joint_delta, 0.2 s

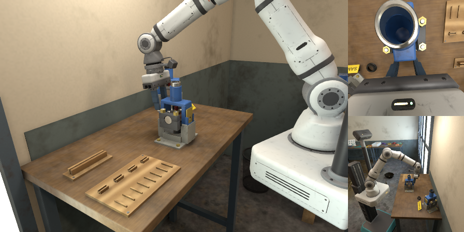R joints -36 31 94 3 65 -167, 479 321 126, -16 -7 -98, -38 93 0, 38. Torso joints 485. Base. Camera -253 770 407, 77 -53 -36, -57 -82 -2

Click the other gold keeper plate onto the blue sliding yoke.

R500505503500493500491 B500500500
